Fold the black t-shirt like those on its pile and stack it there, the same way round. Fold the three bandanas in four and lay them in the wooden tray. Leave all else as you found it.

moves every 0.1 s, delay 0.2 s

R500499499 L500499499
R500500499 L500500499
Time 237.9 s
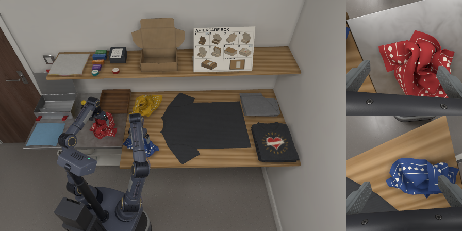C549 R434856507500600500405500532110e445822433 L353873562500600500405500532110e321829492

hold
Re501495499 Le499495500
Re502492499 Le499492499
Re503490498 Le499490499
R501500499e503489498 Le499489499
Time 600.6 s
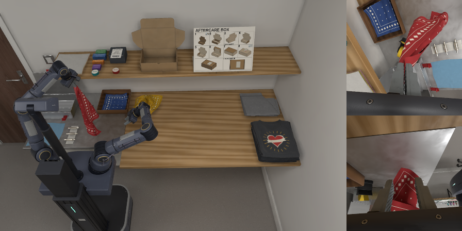C549 R398876568429570502498501400034e454813493 L329784573500593537456533417002e273764508

hold
hold
hold
hold
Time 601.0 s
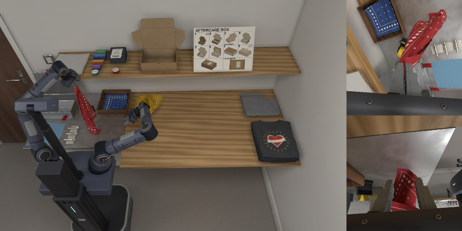C549 R398876568429570502498501400034e454813493 L329784573500593537456533417002e273764508

hold
hold
hold
hold
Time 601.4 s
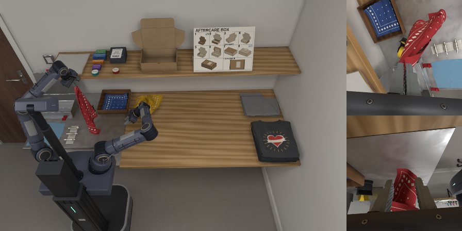C549 R398876568429570502498501400034e454813493 L329784573500593537456533417002e273764508

hold
hold
hold
hold
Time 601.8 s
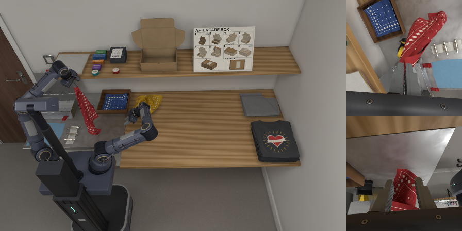C549 R398876568429570502498501400034e454813493 L329784573500593537456533417002e273764508

hold
hold
hold
hold
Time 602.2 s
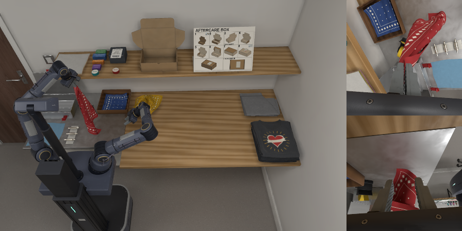C549 R398876568429570502498501400034e454813493 L329784573500593537456533417002e273764508

hold
hold
hold
hold
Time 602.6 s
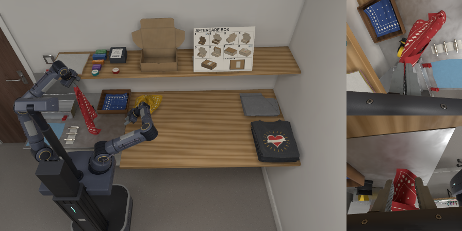C549 R398876568429570502498501400034e454813493 L329784573500593537456533417002e273764508

hold
L499499500
L499499501 B498500500
L498500503 B495500500
L498499505 B493500500
L499499507 B492500500
L499500509 B490500500
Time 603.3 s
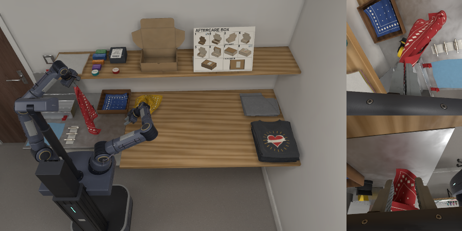C549 R398877567429570502498500400034e454813492 L329784573500593537456533417002e273764508

L498500511 B488500499
L498499511 B487500499
L499499512 B486500500
L499499515 B484500500
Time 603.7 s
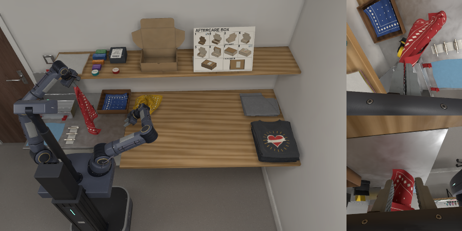C549 R398877562429570502498500400034e454813488 L329784573500593537455533417002e276765506

L498499515 B484500499
L498500515 B484500499
L498500515 B484500500
L498500516 B484500500
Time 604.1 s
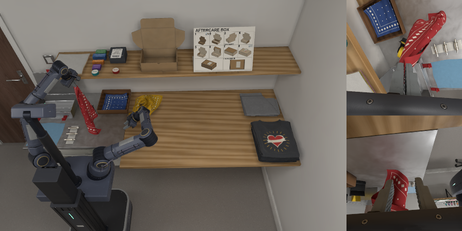C549 R398876556429570502498501400034e454813481 L329784573500593537455533417002e279767504

L499499513 B484501499
L499499513 B485501499
L498499512 B487500500
L498500511 B488500500
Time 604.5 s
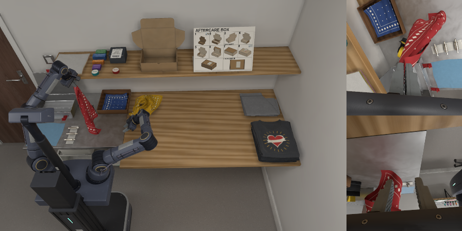C549 R398876549429570502498501400034e454813474 L329784573501593537455533417002e283770502

L499499509 B489500500
L498499507 B491500500
L499499505 B493500500
L499500504 B495500499
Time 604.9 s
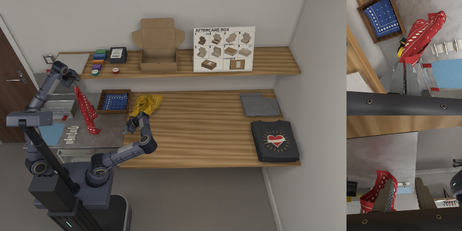C549 R398877544429570502497501400034e454813469 L329784573500593537455533417002e287772500

L498499502
hold
hold
hold
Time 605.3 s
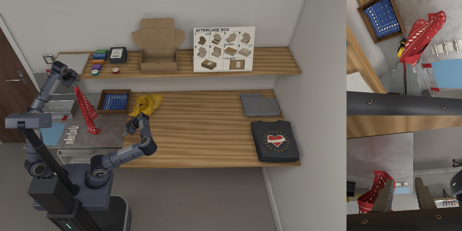C549 R398876541429570502497501400034e454813466 L329784573501593537455533417002e289774500

hold
hold
hold
R497499499500502500500
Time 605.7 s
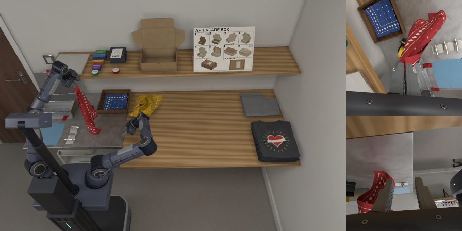C549 R398876541429570502497501400034e454813466 L329784573500593537455533417002e289774500

R493498498501504501500
R489497497501508502500
R486497497501511503500
R482496497501513504500
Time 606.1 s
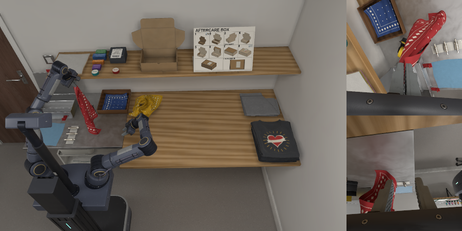C549 R396876541428570506493501400034e454812465 L329784573501593537455533417002e289774500

R479495497502515504500
R478495497502516504500
R478495497502516504500
R477494498502516505500
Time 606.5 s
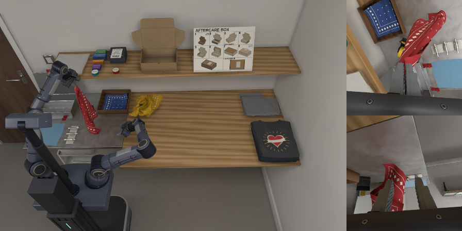C549 R388875540428565522473502404034e453809459 L329784573501593537455533417002e289774500

R477495499502516505500
R477495500502516504500
R477494500502516504500
R477494501502516504500
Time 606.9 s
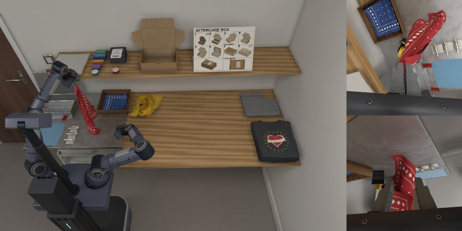C549 R379873540431560541451502413034e451805453 L329784573500593537455533417002e289774500

R477494502502516505500
R477494503503516505500
R477493504504515504500
R476493504506515504500
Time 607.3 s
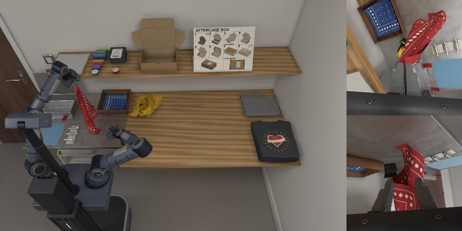C549 R369871542439554558431501427034e448800455 L329784573500593537455533417002e289774500

R476493505507515504497
R476492505507515503500
R475492505507515503500
R475492506507515503500
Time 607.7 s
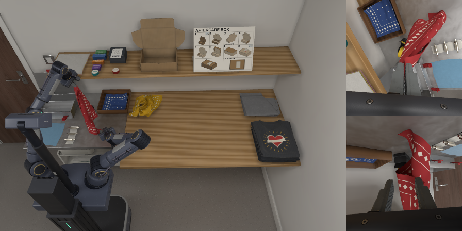C549 R359868544451545574417501444034e445797467 L329784573500593537455533417002e289774500

R476492506507515503500
R475492506508515503500e462532578
R475492506507515503500
R476493506506514503500
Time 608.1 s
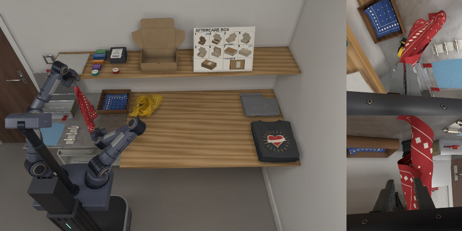C549 R349865547466535587407502463031e436801495 L329784573501593537455533417002e289774500

R480493504506512502500
R485494503505509502500
R490496502503506501500
hold
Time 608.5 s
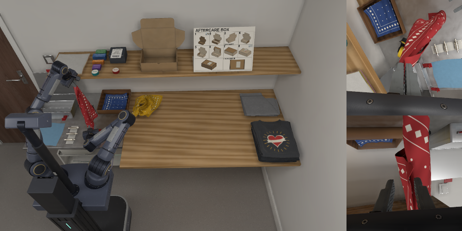C549 R340863549482526595402501481031e416812521 L329784573501593537455533417002e289774500

hold
hold
hold
hold
R499499501500500502500
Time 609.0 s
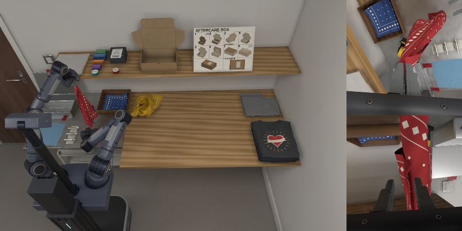C549 R338862550485525596401500485031e410814525 L329784573501593537455533417002e289774500

R499500503500501504497e505508501
R499501506500501507500
R498501509501501510500
R498501511501502512500
R498502512500502513500
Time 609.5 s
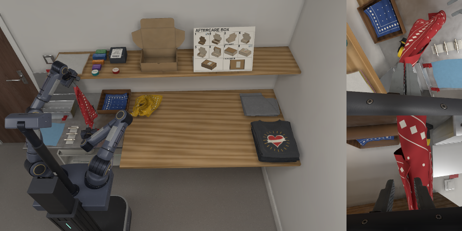C549 R338863552485524596401495486031e412817525 L329784573501593537455533417002e289774500

R497502513500501510500
R497502514500501506500
R497502513e505507500
R497502513
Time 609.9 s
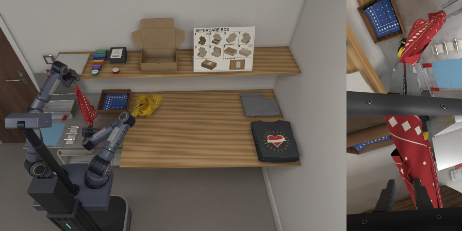C549 R338864558484520597403478488028e415822525 L329784573501593537455533417002e289774500

R497502511
R497502509
R498501506
R498500504
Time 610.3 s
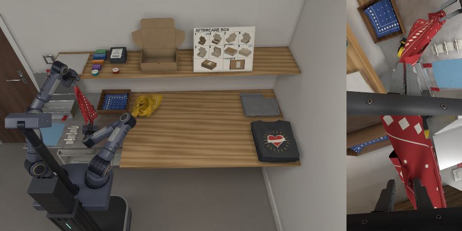C549 R337865563484520597404476489028e416824525 L329784573501593537455533417002e289773500

R499500502
hold
hold
hold
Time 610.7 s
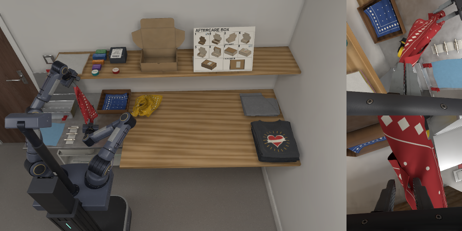C549 R336865566484520597404476489028e416824525 L329784573501593537455533417002e289774500

hold
hold
R499499499500500500472
hold
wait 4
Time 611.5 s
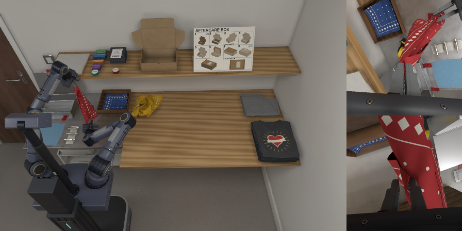C549 R336865566484520597404476489008e416824525 L329784573501593537455533417002e289774500

hold
hold
hold
hold
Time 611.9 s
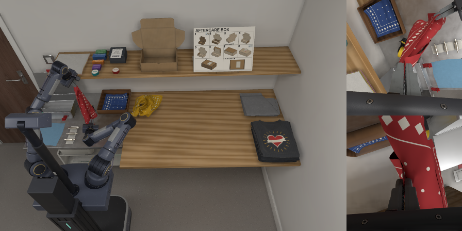C549 R336865566484520597404476489002e416824525 L329784573501593537455533417002e289774500

hold
R501499498500498499500 L499500499500502501500
R502499498499497498500 L499500498500504502500
R504499498499494497500 L499500498501508503500
R505499497499492496500 L499500498501511504500
R507498496498490495500 L499501497500513506500
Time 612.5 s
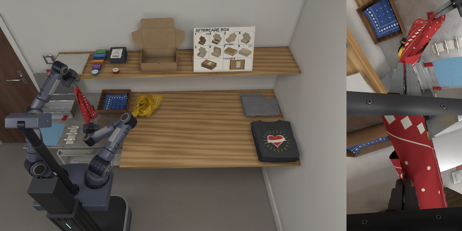C549 R337865566481521596404478486002e417822524 L329784573500593537451532419002e289774500

R508497497497489494500e526479472 L498501497501515506500
R509496497497488494500e527477468 L498502496501517507500
R509496496497488494500e523476466 L497502496501517507500
R510495495497488493500e520474464 L498502496501517507500
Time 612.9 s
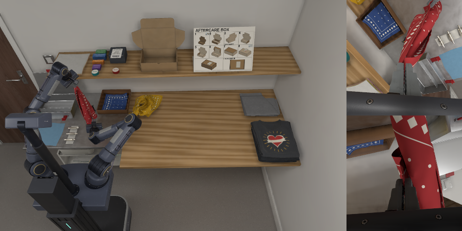C549 R340865565469527591405484472002e427815515 L329785572500592538433529432002e287773499

R510495495497488493500 L498501496501517507500
R511494495497488494500 L498502496500517507500
R511494496497488494500 L497502496500516507500
R511493496497487493500 L497502496501517507500
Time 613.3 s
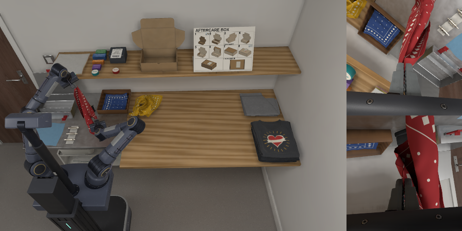C549 R345863563457534583410491457002e435804500 L328786571500592539415521452002e283771497

R511494495497488493500 L497502495501517507500
R512494495497488494500 L496502495501517507500
R513493495497488494500 L496502495501516507500
R514492495497489492500 L497503495501516507500
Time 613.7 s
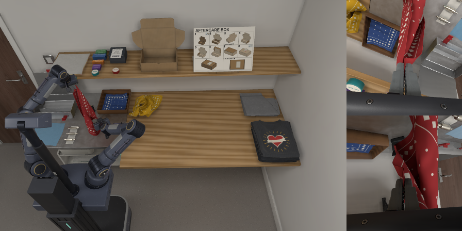C549 R350860561447543573418497442002e437794485 L327787570501592540404512474002e280770496

R513492494498491491500 L497503495500516507500
R514492495498492491500 L496502495500517507500
R516490496498492491500 L495503494501517508500
R516489496498492491500 L495503493501516508500
